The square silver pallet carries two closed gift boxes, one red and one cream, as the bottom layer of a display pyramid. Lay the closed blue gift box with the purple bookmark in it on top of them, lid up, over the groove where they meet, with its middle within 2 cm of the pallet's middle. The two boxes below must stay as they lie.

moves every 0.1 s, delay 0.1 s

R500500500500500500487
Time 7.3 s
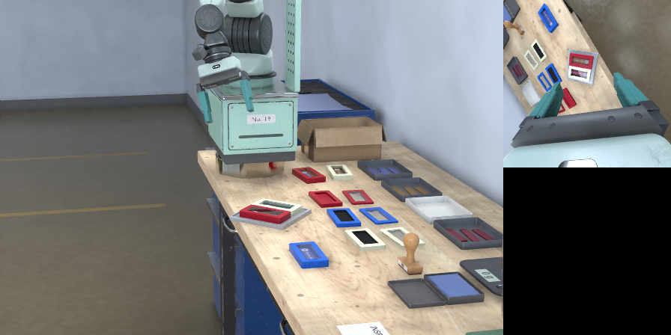C516 R489609735520590461406529519094e488486799

R503502495
R507505487500499501500
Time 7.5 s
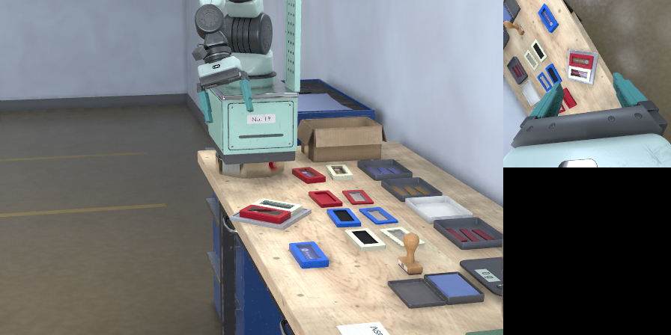C516 R489609735520590461406529519085e488486799

R512509475500497502500
R518513463500496503500
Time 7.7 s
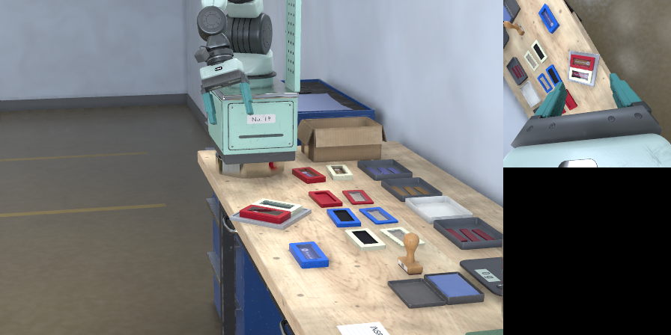C516 R491610732520590461406528518081e488487797

R521517456500495504500
R523519453499494505500
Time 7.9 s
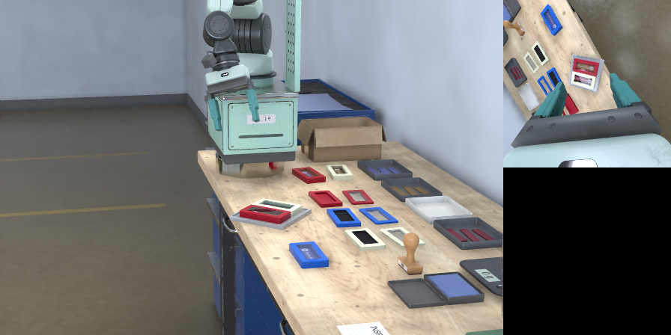C516 R495613723519590462405526515081e489489791

R522519453499493505500
R523519453499493506500
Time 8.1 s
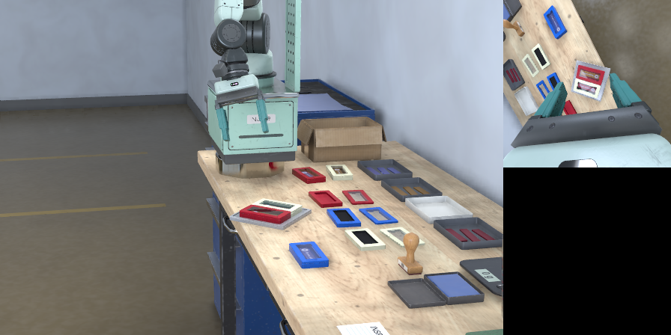C516 R500617714518591462403523510081e492494782

R523519453500493506500
R522520453499492506500
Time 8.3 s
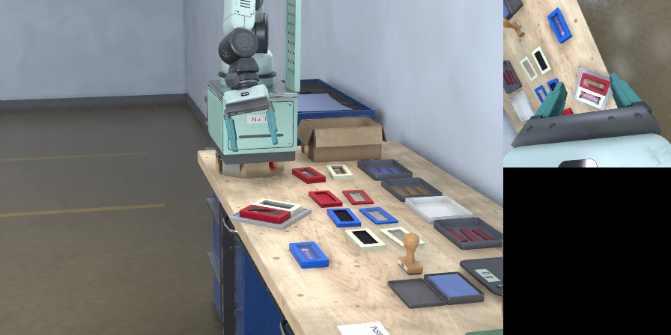C516 R505621705516592463402519505081e498499774

R523522452499492506500
R521522454499493506500
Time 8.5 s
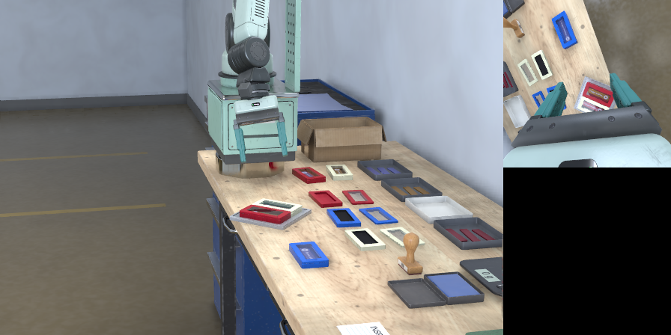C516 R510626695514592463401515499081e506506768

R522523455499493506500
R521525455499493506500
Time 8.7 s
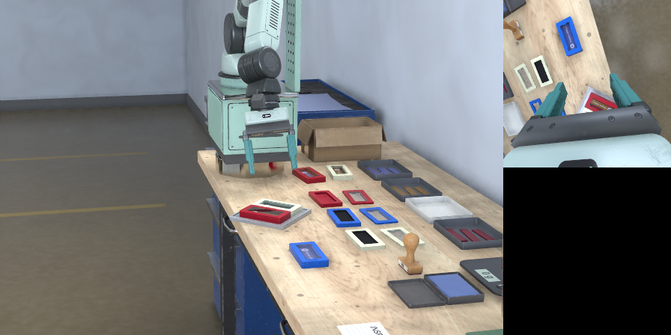C516 R513629688512592464401512496081e513513762

R522526455499493505500
R521526456500493505500
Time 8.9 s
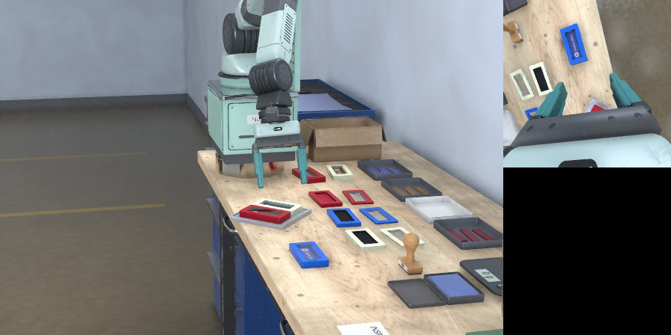C516 R519636676510593464401506489081e520522757

R520528457500494504500
R519530458499495504500
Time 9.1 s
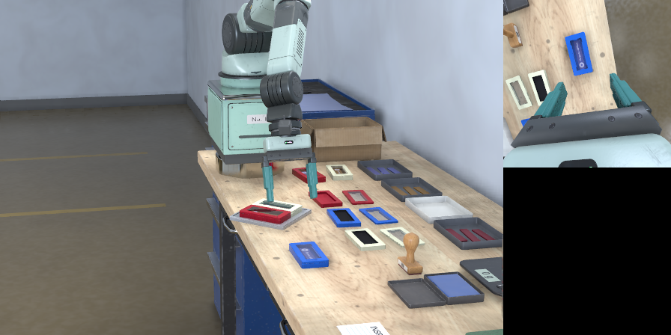C516 R524641667508593465401503484081e525533753

R515528465
R512522475499499501500
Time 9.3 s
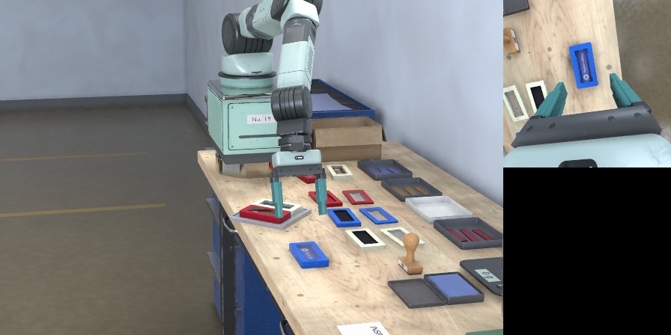C516 R528647659507593465402500481081e529545749

R506513486
R502505494
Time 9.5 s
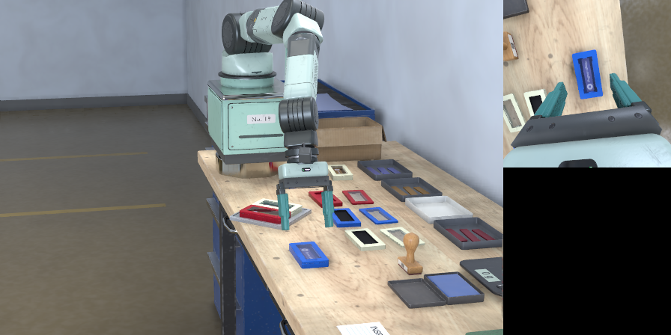C516 R530651655507593465402500481081e529555747

hold
hold
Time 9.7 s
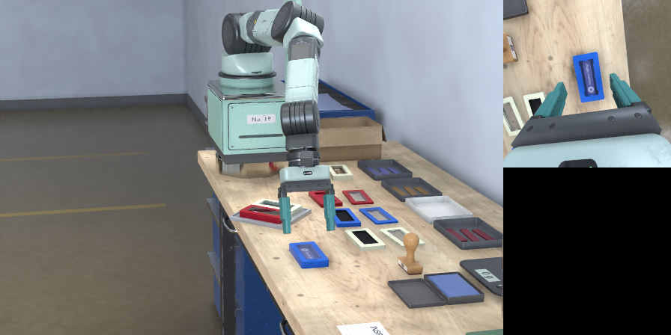C516 R531652654507593465402500481081e529558746

R500501500
R500507497
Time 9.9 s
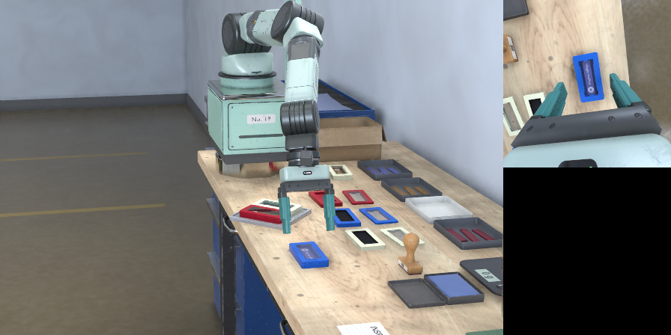C516 R531652654507593465402500481081e529557746

R499514495
R499521494
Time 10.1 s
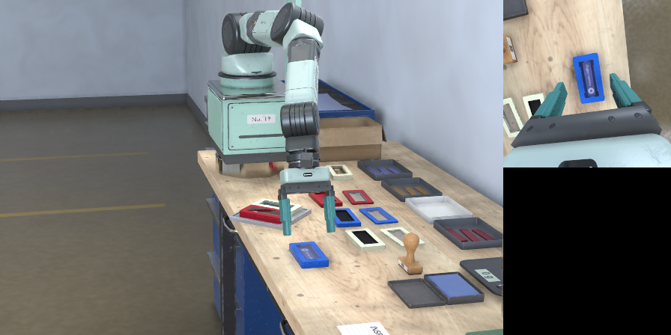C516 R531654653507593465402500481081e529558746

R499523495
R500520497
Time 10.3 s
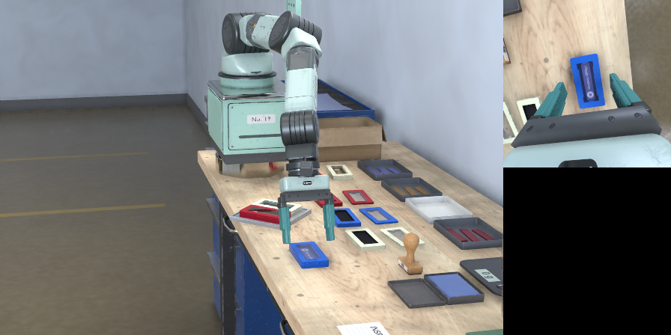C516 R531658652507593465402500481081e528563745

R500514498499499500500
hold
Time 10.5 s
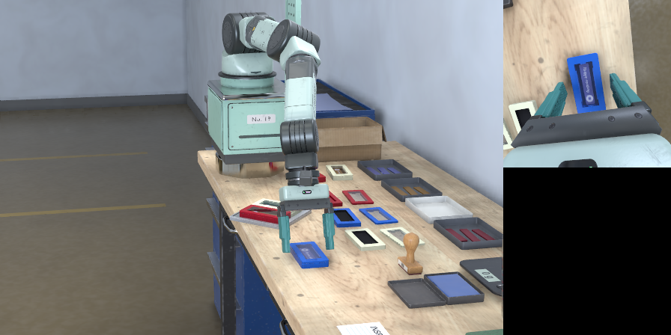C516 R530662652507593465402500481081e527568745

R500503500
hold
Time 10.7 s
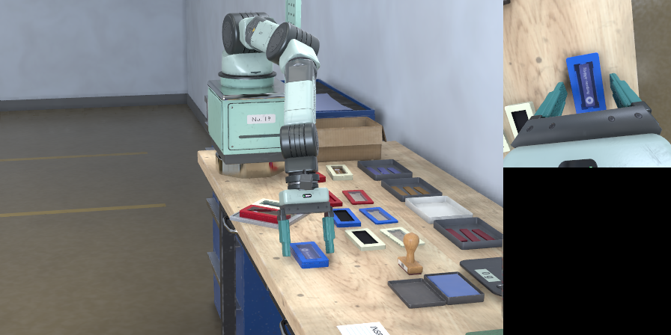C516 R530663652507593464402500480081e526570744

hold
R500500500500500500460
R500500500500500500460
R500500500500500500460
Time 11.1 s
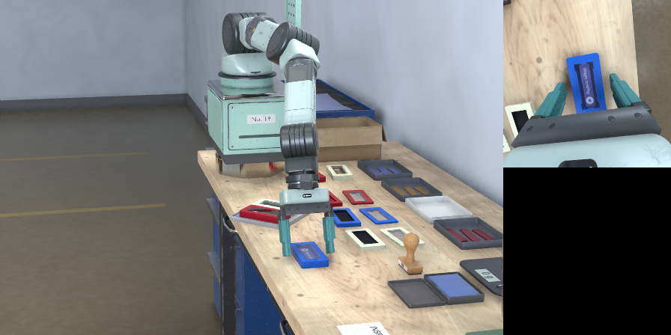C516 R531663652507593464402500480081e526570744

R500500500500500500460
R500500500500500500460
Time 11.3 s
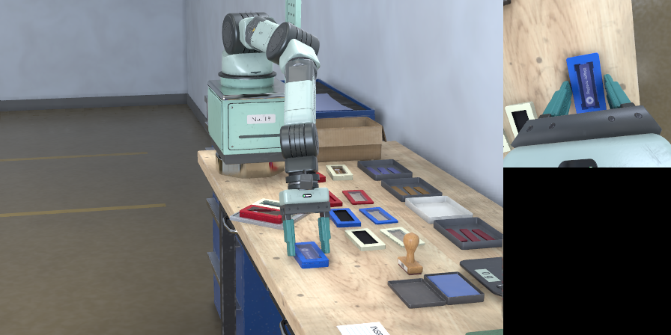C516 R531663652507593464402500480056e526570744

R500500500500500500490
R500495500500500500490
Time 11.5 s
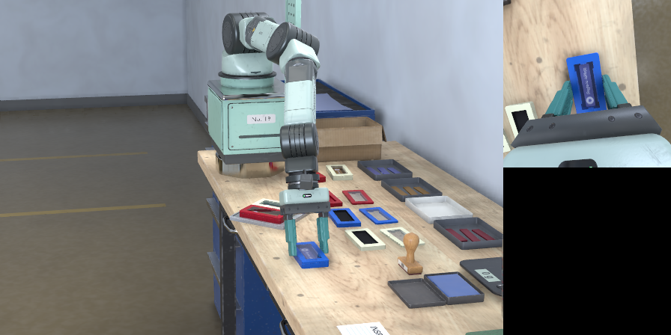C516 R531663652507593464402500480055e526570744

R499487500500500500490
R498474505500498500500
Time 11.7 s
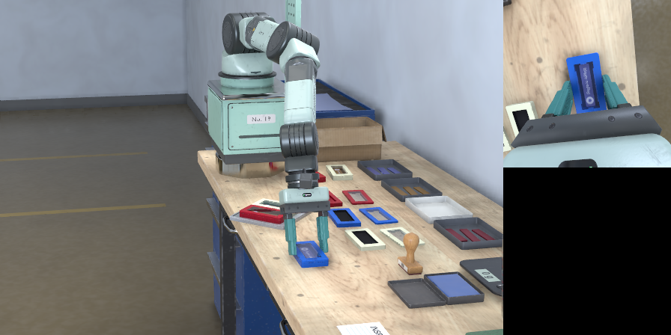C516 R530662652507593464402500480055e526569744

R497464514500493500500
R495460526500489500500
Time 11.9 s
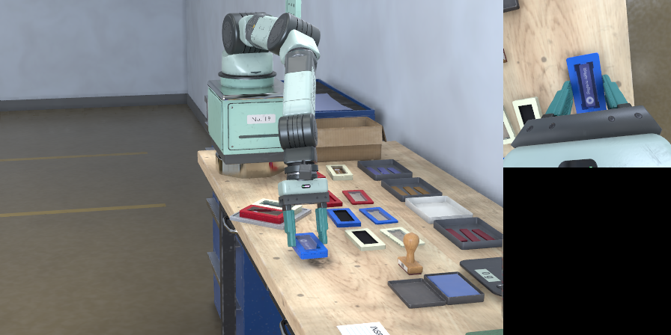C516 R530656653508593464402500478055e527564745

R492468537501486500500
R490476545501483500500
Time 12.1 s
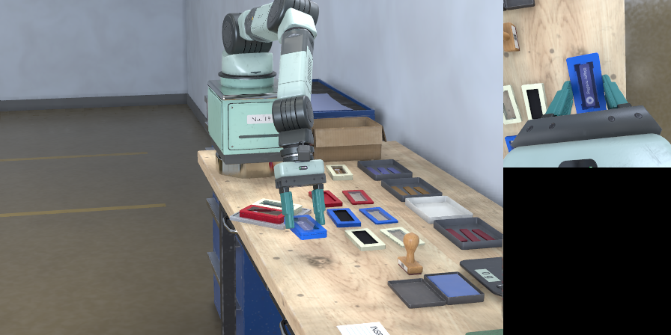C516 R529648659511593464405500470055e526551747

R489483549501482500500
R490490549501482500500
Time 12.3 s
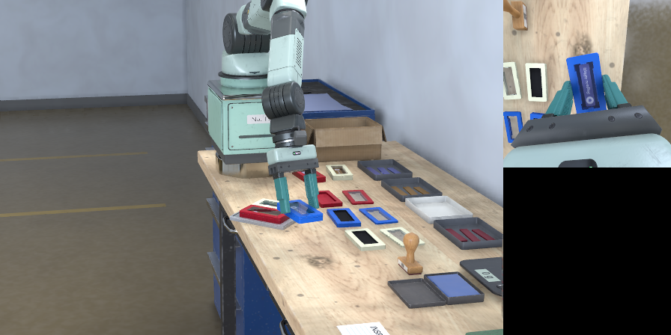C516 R526644669515593466409500458055e522538749

R490493548501482500500
R489497549501481500500
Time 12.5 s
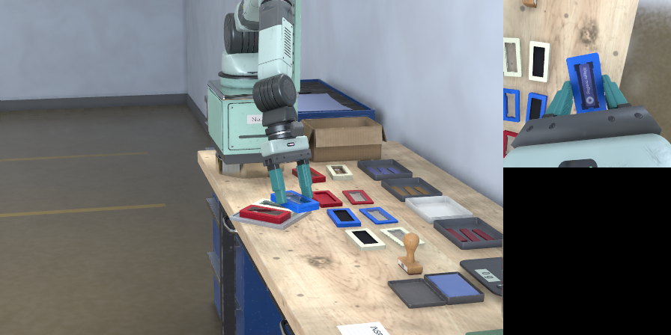C516 R524642678519593469415500447055e515529752

R489500549501481500500
R489504551501482500500
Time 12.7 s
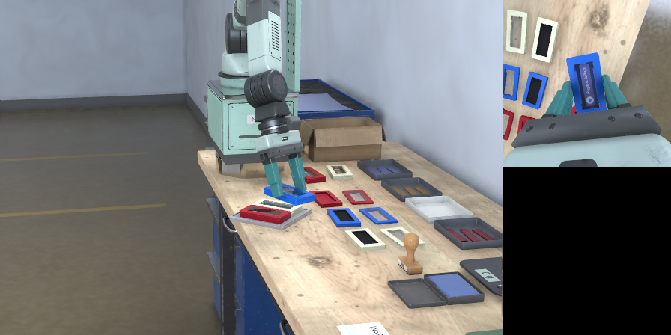C516 R522641689523593472423500436055e507523754

R489507551501483499500
R488512552500483499500
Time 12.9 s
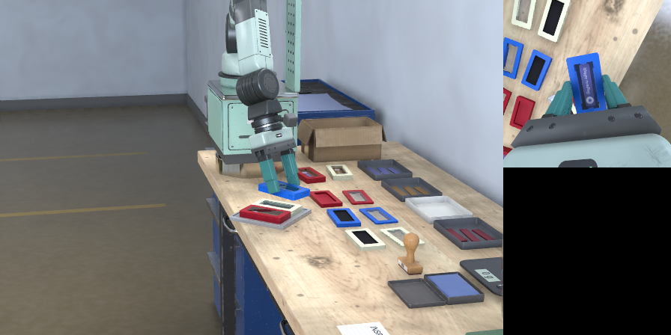C516 R520642699526593475432500427055e499519756

R488516548500485500500
R491519540501489500500
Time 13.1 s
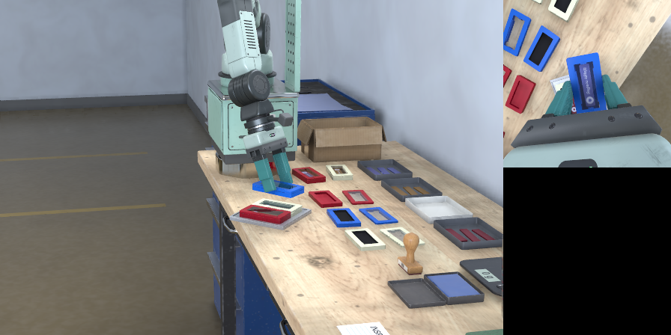C516 R517645709530593478441500419055e489518758

R494519527501493500500
R497514514
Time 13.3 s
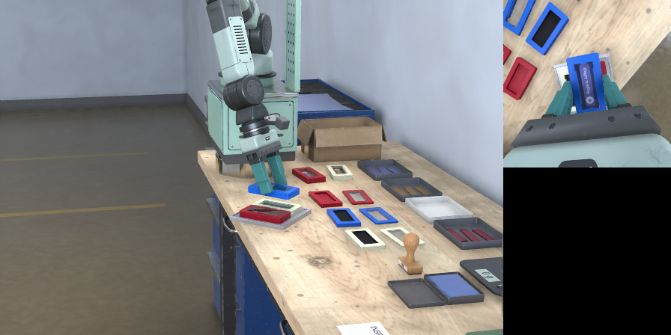C516 R515649717531593481447500415055e480520758

R499507506
hold
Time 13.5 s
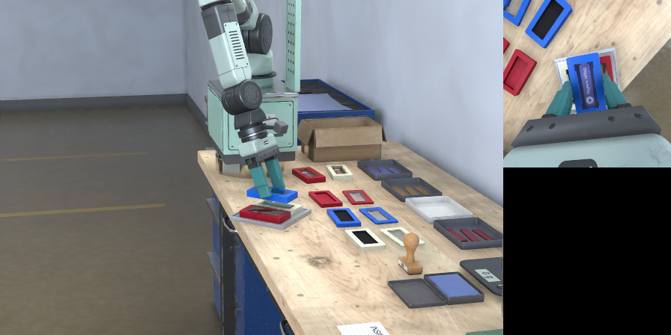C516 R514651719531593481448500414055e477522758

hold
hold
R499504500500500500506
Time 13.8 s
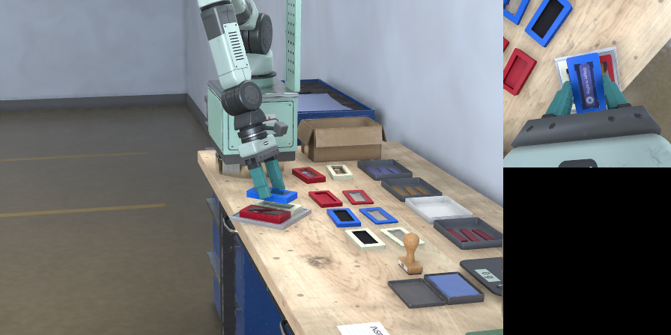C516 R514651719531593481448500415055e476523758

R499509500
R499512500499499499500
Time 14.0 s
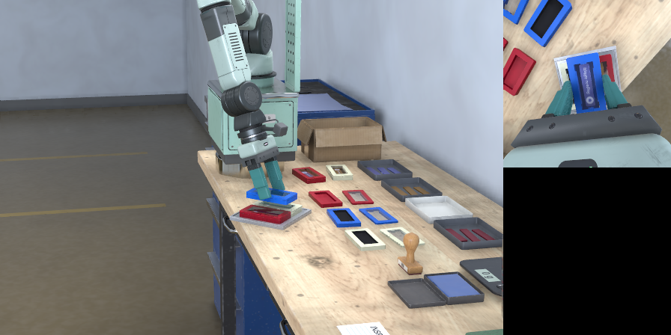C516 R514652719531593481448500415055e476523757

R499512499
R499510499
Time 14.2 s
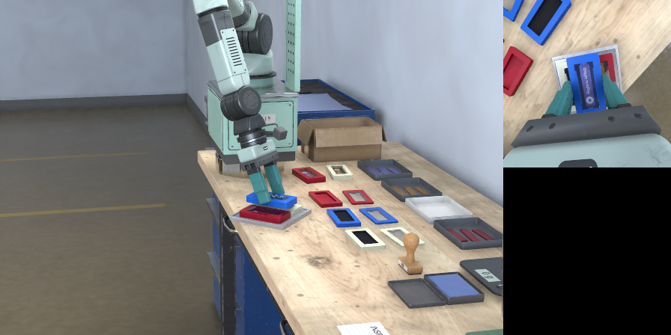C516 R514655719532593481449500414056e474526756

R500508500
hold
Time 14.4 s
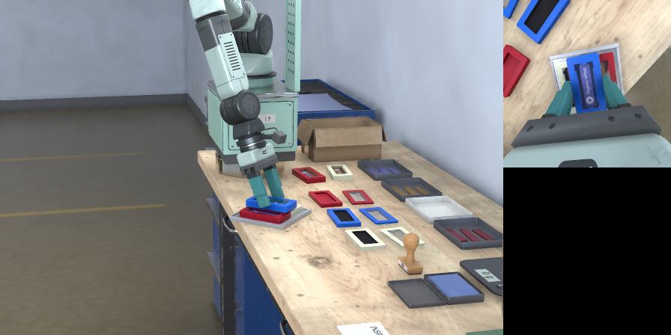C516 R514657719532593481449500414056e472528756

hold
hold
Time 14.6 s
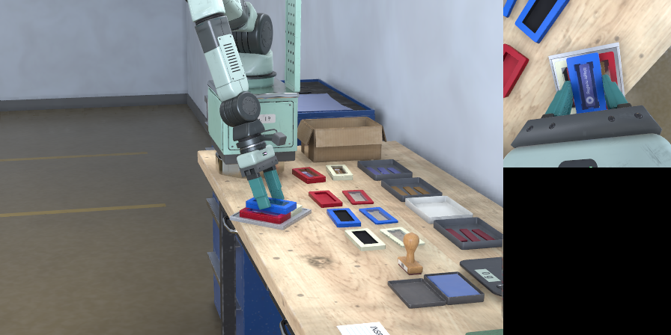C516 R514658719532593481449500414056e472529755

R500501500500500500538
hold
hold
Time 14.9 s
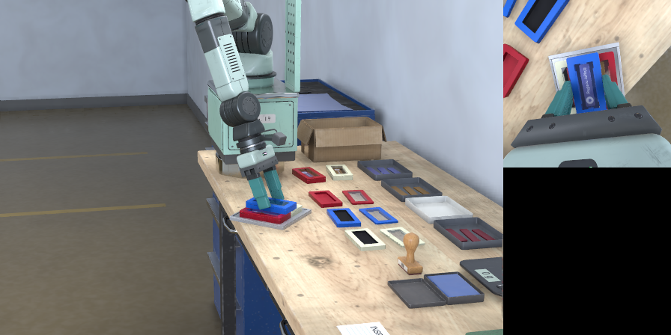C516 R514658719532593481449500414059e472529755

hold
hold
